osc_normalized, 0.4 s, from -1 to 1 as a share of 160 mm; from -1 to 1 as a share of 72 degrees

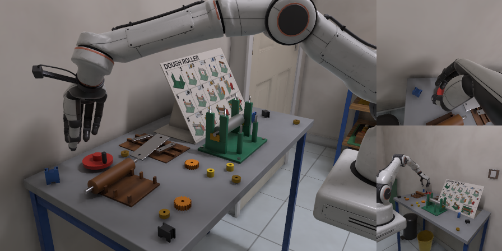R 782 395 117, 10 16 -98, 84 -54 0, 28, tips 21 42 176, 30 91 178, 6 91 178, -18 92 173, -39 95 155. Base. Camera 51 881 496, 54 -76 -38, -81 -58 1

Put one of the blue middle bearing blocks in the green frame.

[0.106, 0.253, -0.022, 0.009, -0.007, -0.007, 0.58, 0.000, 0.000, 0.000, 0.000, 0.000, 0.000, 0.000, 0.000, 0.000, 0.000, 0.000, 0.000, 0.000, 0.000, 0.000, 0.000, 0.000, 0.000]
